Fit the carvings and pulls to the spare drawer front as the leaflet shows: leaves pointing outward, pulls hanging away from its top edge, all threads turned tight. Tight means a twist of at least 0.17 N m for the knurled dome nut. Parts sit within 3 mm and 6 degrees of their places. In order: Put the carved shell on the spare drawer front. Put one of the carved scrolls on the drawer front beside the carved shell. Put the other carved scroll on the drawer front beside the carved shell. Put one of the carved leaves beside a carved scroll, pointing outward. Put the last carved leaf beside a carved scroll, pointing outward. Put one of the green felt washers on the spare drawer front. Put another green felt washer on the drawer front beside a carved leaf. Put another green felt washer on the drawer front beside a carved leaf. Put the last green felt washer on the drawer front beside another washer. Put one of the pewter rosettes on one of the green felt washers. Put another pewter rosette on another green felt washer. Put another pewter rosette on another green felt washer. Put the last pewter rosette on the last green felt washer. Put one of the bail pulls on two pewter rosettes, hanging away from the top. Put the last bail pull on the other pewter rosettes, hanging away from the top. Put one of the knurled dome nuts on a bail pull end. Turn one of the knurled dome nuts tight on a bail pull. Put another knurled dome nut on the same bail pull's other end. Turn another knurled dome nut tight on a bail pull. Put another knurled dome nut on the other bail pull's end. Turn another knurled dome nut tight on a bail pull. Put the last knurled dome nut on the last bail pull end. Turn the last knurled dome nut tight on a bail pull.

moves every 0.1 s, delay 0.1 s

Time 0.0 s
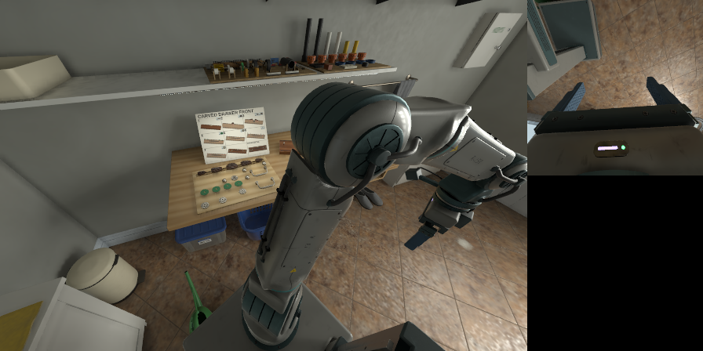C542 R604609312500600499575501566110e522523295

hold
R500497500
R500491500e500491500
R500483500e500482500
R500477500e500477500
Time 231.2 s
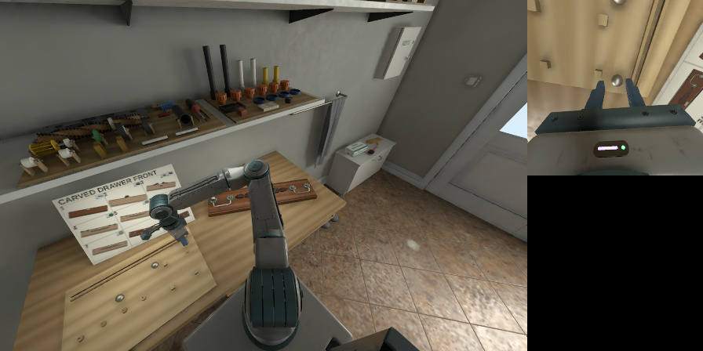C542 R412679345500600500421501562037e494609374

hold
hold
R500506504500492500500
R501512507500485501500
R501516506500484501500
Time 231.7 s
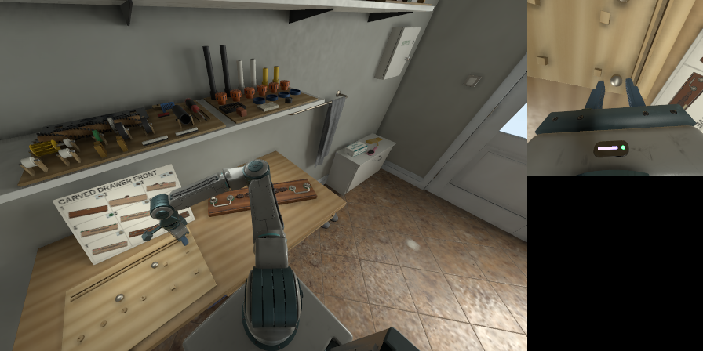C542 R412682347500600500415500553037e495610374

R501516502500488500500e501511501
R500513500501493500500
R500510500
R500506500500500500500
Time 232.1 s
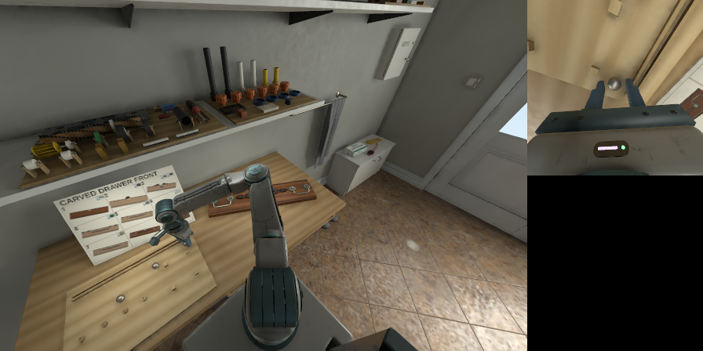C542 R412688348499600501409499542037e494614374

R500504500499500499473
R500504500499500499500
hold
hold
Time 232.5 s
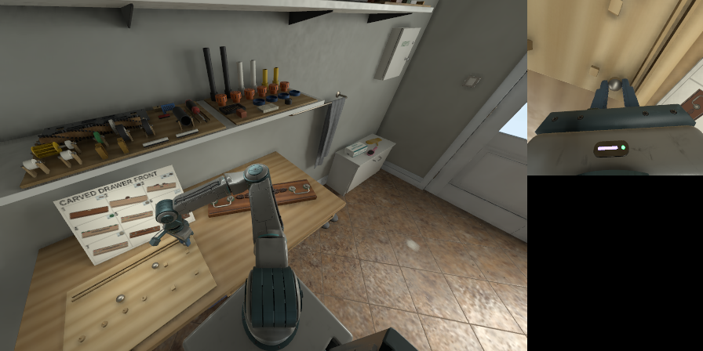C542 R412688348500600500409500542024e494614374

R500502500
R500495500
R500486500
R500474499e504487500
R502467502500497500500e504486499
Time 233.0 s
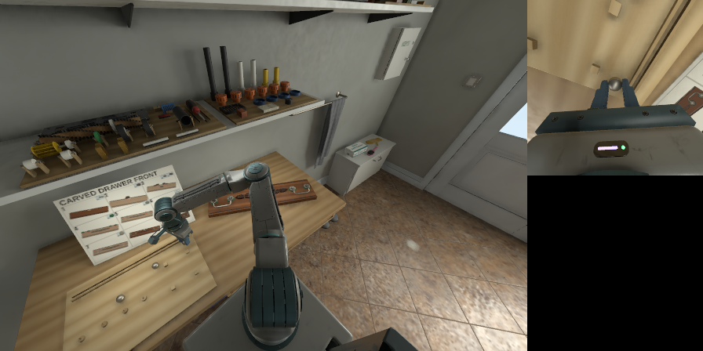C542 R412682347500600500409500542024e495610374

R510466514500489500500e517485500
R520471528500481500500e528485500
R530483540500474500500e538492500
R535494547500471500500e542500499
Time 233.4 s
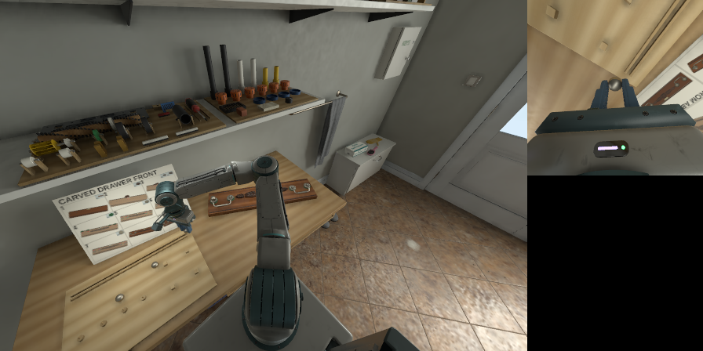C542 R420670358500600500402500518024e506604374

R536500551500470500500e543506498
R537500552500469500500e541505496
R537500551500469500500e535505495
R536500550500469500500e532504494
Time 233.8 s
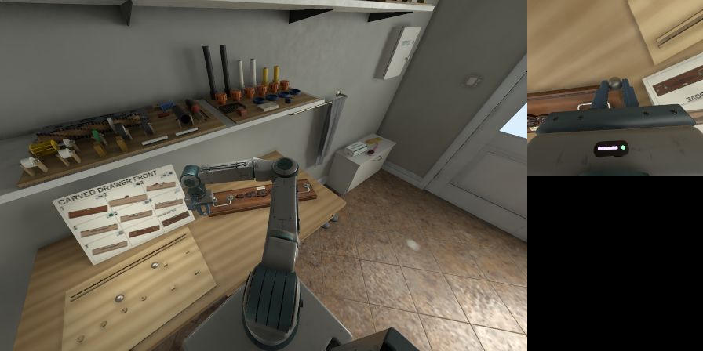C542 R434670377500600500402500479024e519606373

R534500547500471500500e527503494
R532500543501474500500e521504495
R527501538501477500500e516505496
R523502533500481500500
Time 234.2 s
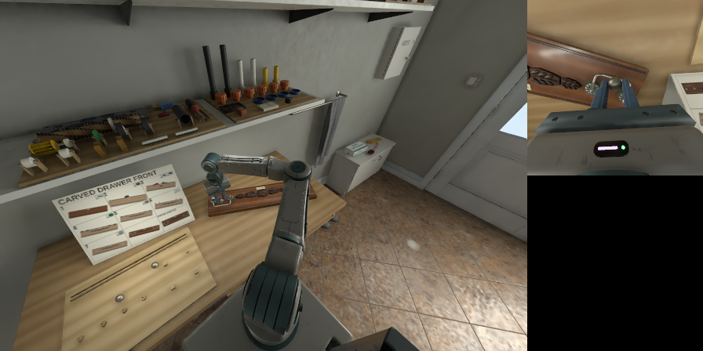C542 R450670398500600500421500438024e532609370

R519504527500487500500
R515505521501492500500
R510507514
R506508508500499500500
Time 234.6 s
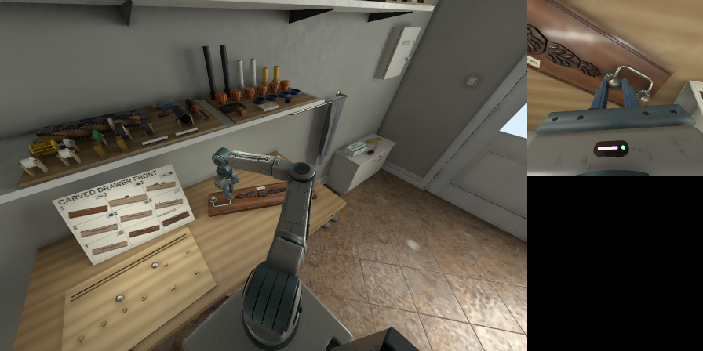C542 R456672407500600500430500428024e535609370

R503506503e501506500
Re501505500
hold
R499499500
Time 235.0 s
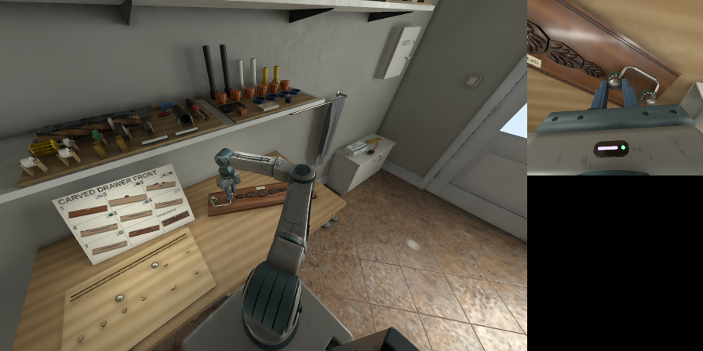C542 R457674409500600500430500428024e535611370

hold
R496501503
R494502505
R493503505
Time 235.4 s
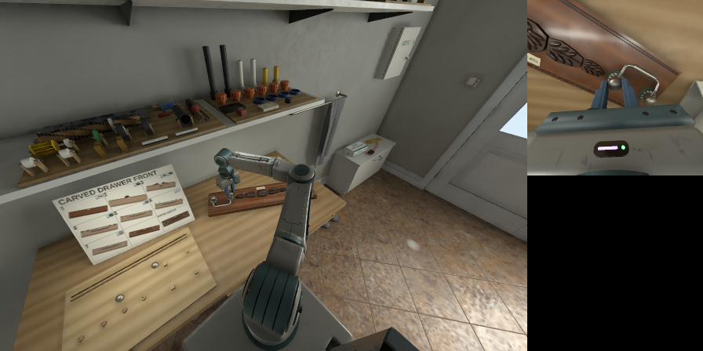C542 R456674410500600500430500428024e533611370

R495504504
R497505502
R499506501
R500506500
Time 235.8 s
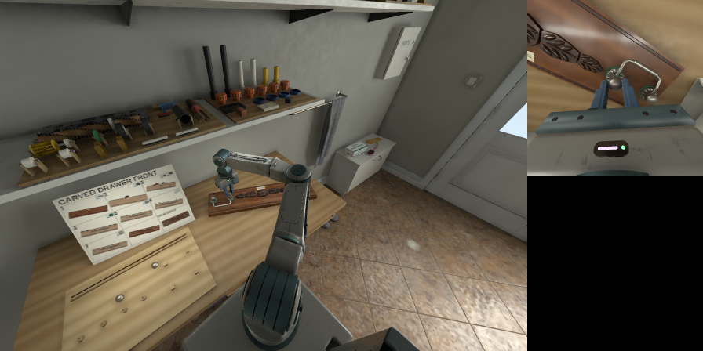C542 R454676411500600500430500428024e532612371

R500506500
R500505500
R500504500
hold
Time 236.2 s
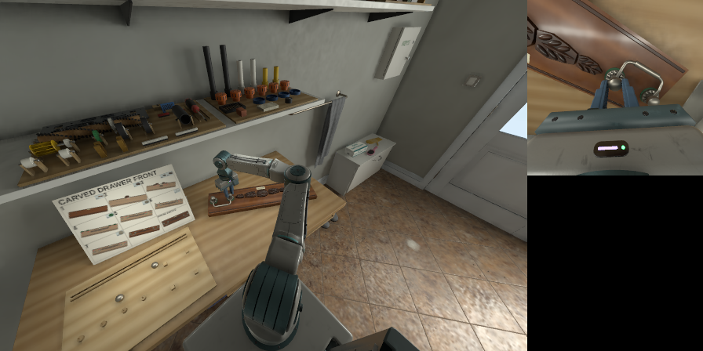C542 R454678411500600500430500428024e532613371

R500501500500504500500
R500501500500522500500e501505500
R500501500500542500500
R500501500500553500500e500499500
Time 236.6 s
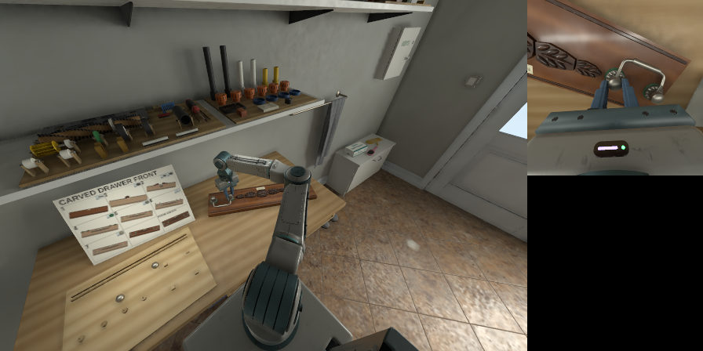C542 R454680411500600500412500453024e532615371

R500501499500555500500e500499500
R500501499500554499500e500502500
R499501499500554499500
R499501499500555500500e500497500
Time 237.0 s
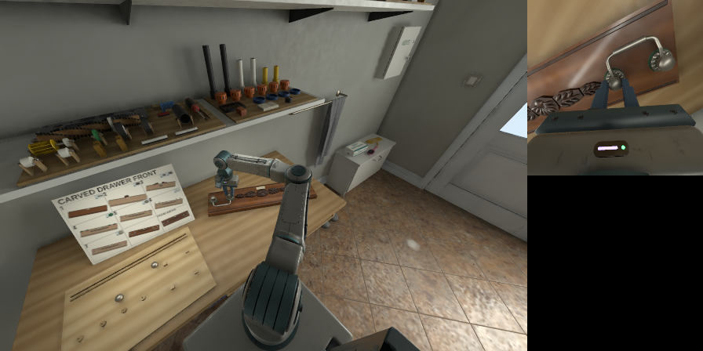C542 R454678411500600500405500532024e532613371

R499501499500555500500e500499500
R499501500499554500500e500502500
R499501500499554500500
R499501500500555499500e499498500
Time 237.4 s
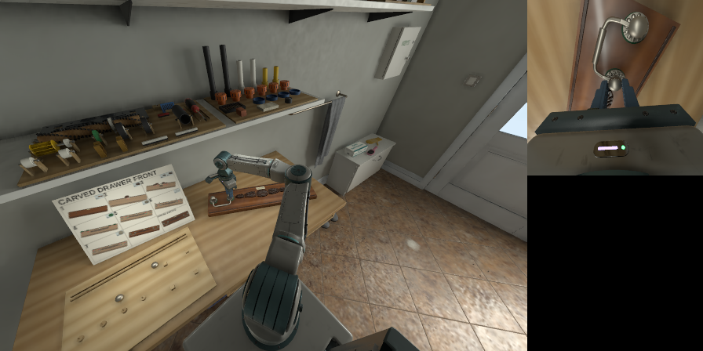C542 R454678411499600500457499590024e532612371

R499501500500555499500
R499501500499554500500e500501500
R499501500499554500500
R499501500500554500500e500501500
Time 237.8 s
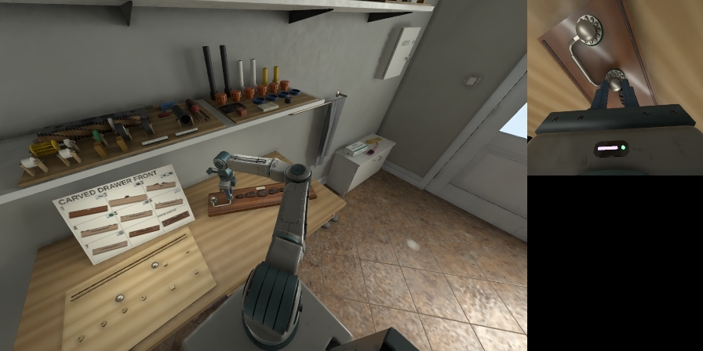C542 R455679411500600500536500593024e532611371

R499501500500555500500
R499501500500555500500e499498500
R499501501500555500500e499498500
R499500501500554500500e500500500
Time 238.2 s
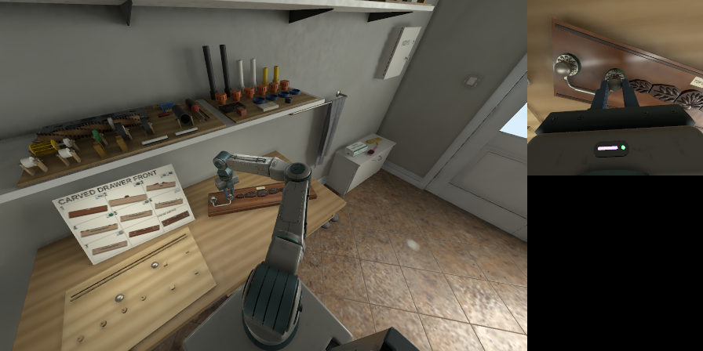C542 R455678411500600500592500539024e532610371

R499500501500554500500
R499500501500555500500e500499500
R499500501500555500500
R499500501500554500500e499497500
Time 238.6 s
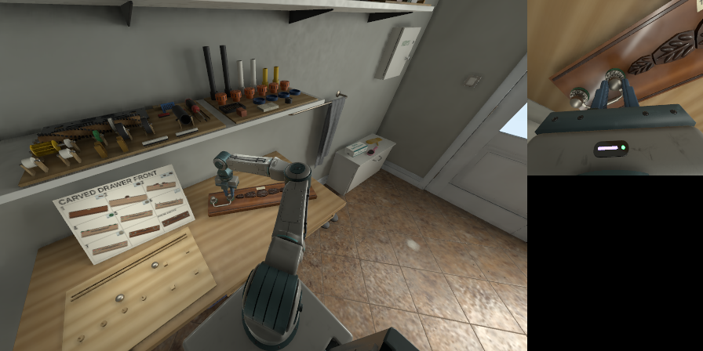C542 R454679411500600500592500460024e531610371

R499500501500554500500e499497500
R500500501500555500500e500499500
R500500501500555499500
R500500500500555499500e499497500
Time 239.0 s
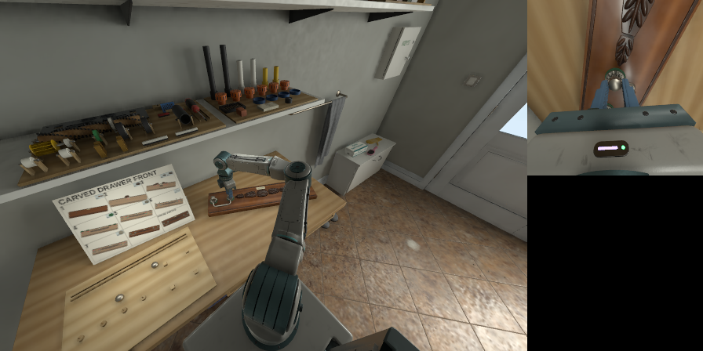C542 R454679411500600500535500406024e531608371

R500500500500551500500
R500500500500532500500
hold
hold
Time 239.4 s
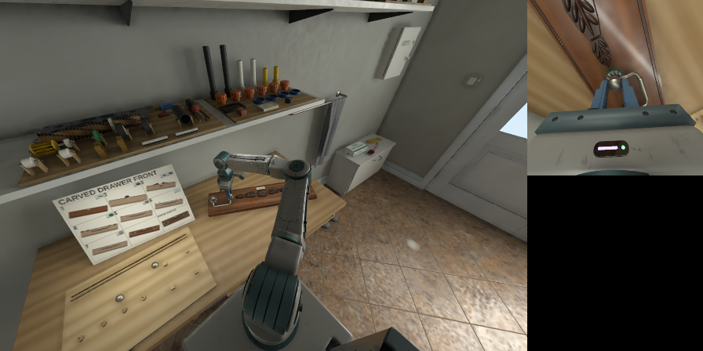C542 R454679411500600500487500401024e531606371

R500500500500500500500
R500500500500500500510
R500500500500500500508
hold
hold
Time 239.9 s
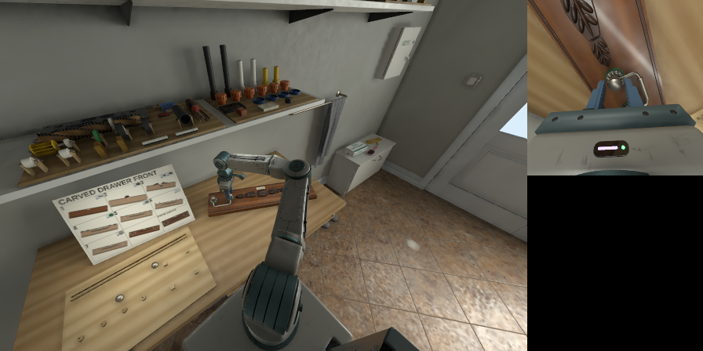C542 R454679411500600500487500401032e531607370

R500500500500496500500
R500500500500477500500e501504500
R500500500500457500500
R500500500500447500500e501505500
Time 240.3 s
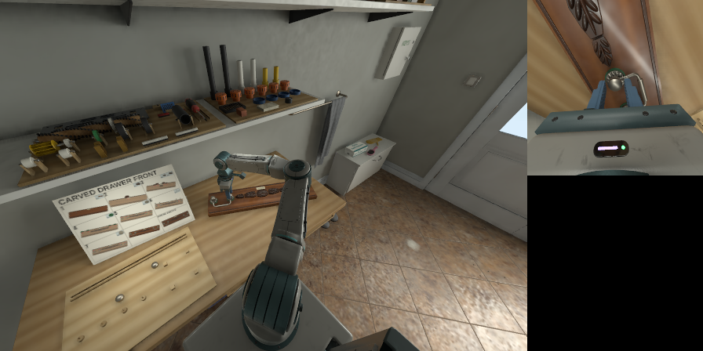C542 R454679411500600500510500400032e531607371

R500500500500445500500
R500500500500444500500e501504500
R500499500500444500500e501504500
R500500500500445500500e501505500
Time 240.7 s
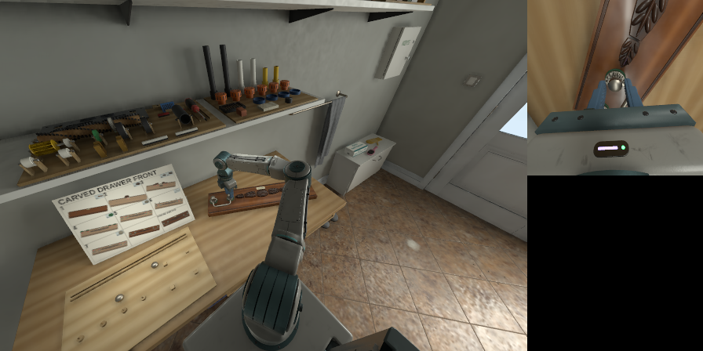C542 R454679411500600500579500439032e532609371

R500501500500445500500
R500500500500444500500e501505500
R500499500500444500500
R500500500500445500500e500502500
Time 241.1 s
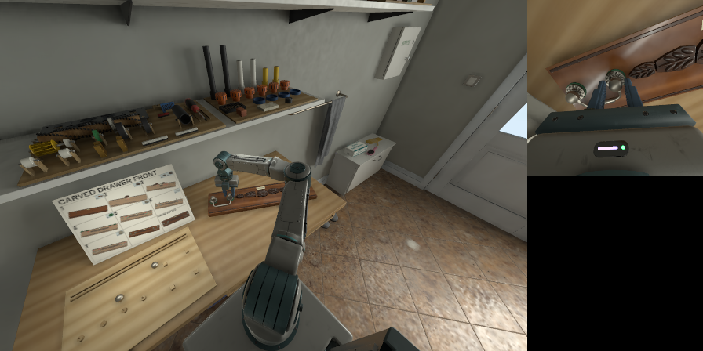C542 R455679411500600500599500516032e532611371

R500500500500445500500e500503500
R499500500500444500500
R500500500500444500500e500501500
R500500500500444500500e501505500
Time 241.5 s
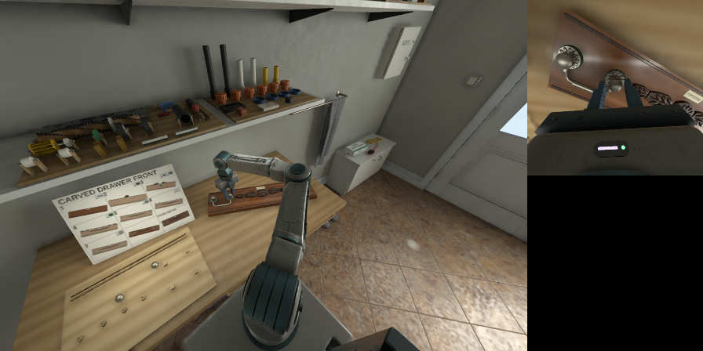C542 R454678411500600500555500583032e531611371

R500500500500445500500
R500500500500445500500e500502500
R500500499500444500500
R500500500500444501500e501504500
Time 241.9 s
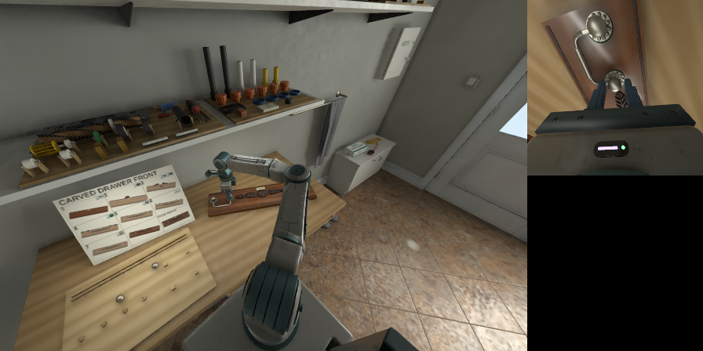C542 R454679411500600500477500597032e532612371

R500499500500445501500
R500501500500445500500e500504500
R500500500501444500500
R500500500500444501500e500501500
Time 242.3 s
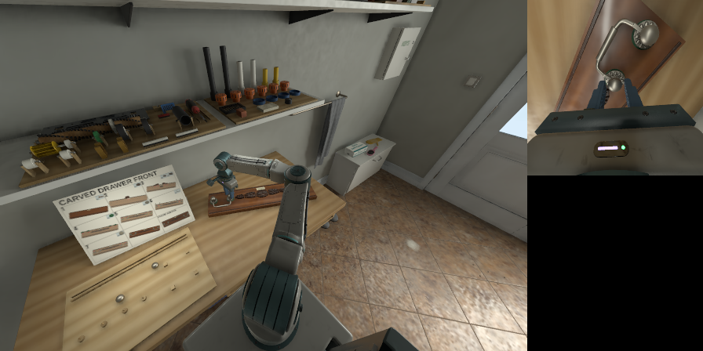C542 R454679411500600500413500549032e532613371

R501499500500444500500e500500500
R500500500500445500500e500502500
R499500500500445501500e500501500
R500500500500444501500e501504500
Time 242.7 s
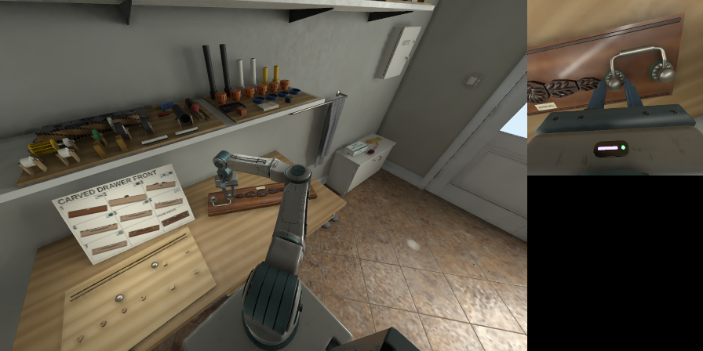C542 R454678411500600500405500470032e532613371

R500499500500448500500
R500500500500467500500
R500501499500488500500
hold
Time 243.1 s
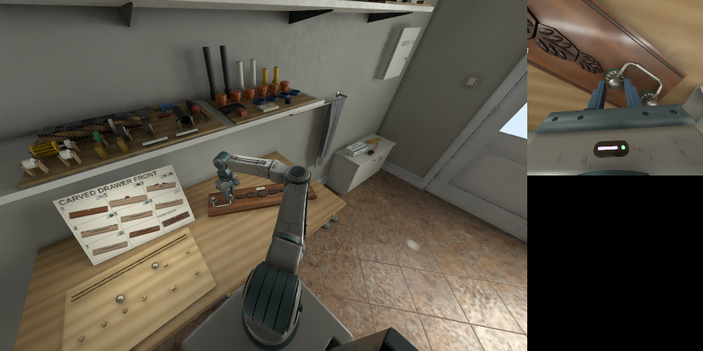C542 R454679411500600500439500421032e532614371

hold
hold
R500500500500500500478
hold
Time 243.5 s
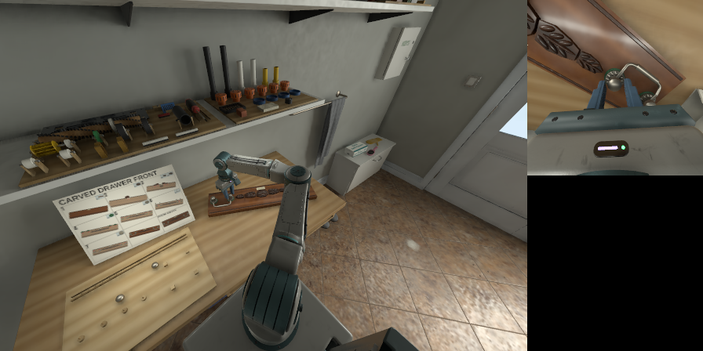C542 R454679411500600500439500421030e532614371

hold
hold
R500500500500512500500e500502500
R500500500500534500500e500502500
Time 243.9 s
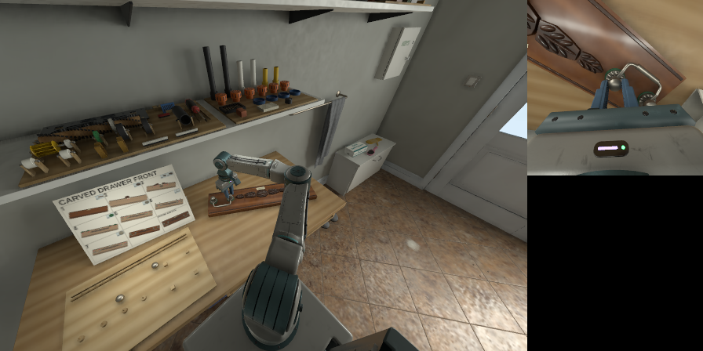C542 R454679411500600500434500425023e532613371

R500500500500550500500e500500500
R500500500500555500500e500499500
R500500500500556500500e500499500
R499500500500556499500e499499500
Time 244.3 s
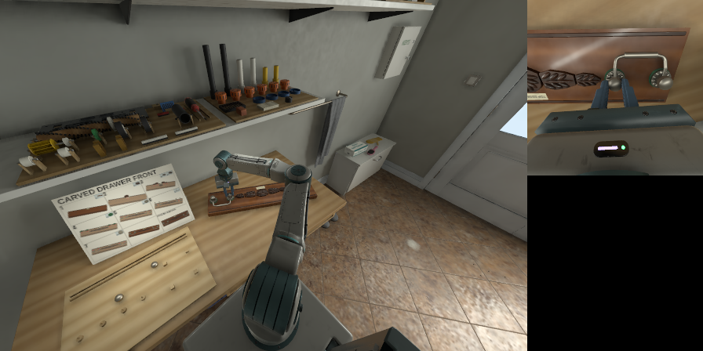C542 R455678411500600500400500493023e532612371

R499500500500555499500e499498500
R499500500500555500500e498499501
R499500500500556500500e500498500
R499500500500556500500e500500500
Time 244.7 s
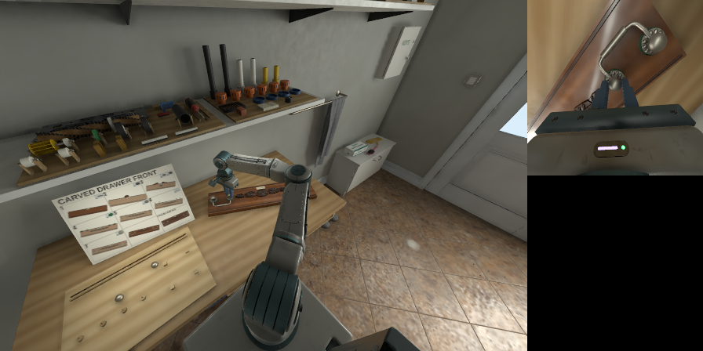C542 R454679411500600500420500560023e532613371

R499500500500556500500
R499500500499556500500e499497500
R499500500499555500500e500501500
R499500500500555500500
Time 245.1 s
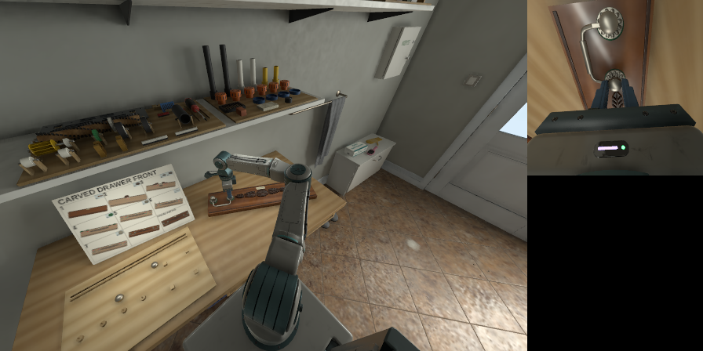C542 R455678411500600500490500599023e532611371

R499500500500556500500e500499500
R499500500500556500500
R499500500500556500500e499498500
R499500500500555500500e500500500
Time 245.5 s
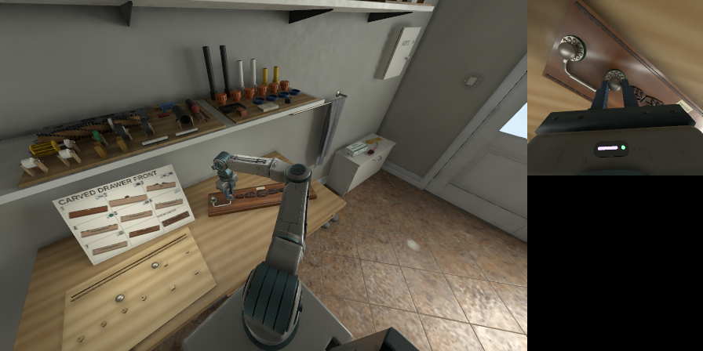C542 R454679411500600500573500568023e532611371

R499500500500555500500
R499500500500556500500e499496500
R499499500500556500500e499498500
R499499501499556500500
